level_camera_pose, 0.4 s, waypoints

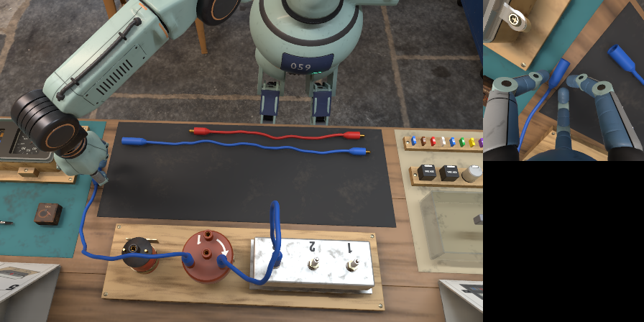R -324 735 367, -5 99 16, 99 4 10, 24, tips 0 -32 146, 12 7 147, -12 7 146. Base. Camera 772, -1 89 46, 100 1 0
R419684342495599516599504510024t500500500i500500500m500500500 B500500500

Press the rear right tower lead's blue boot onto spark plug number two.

R419689342495599515600504508024i501501500
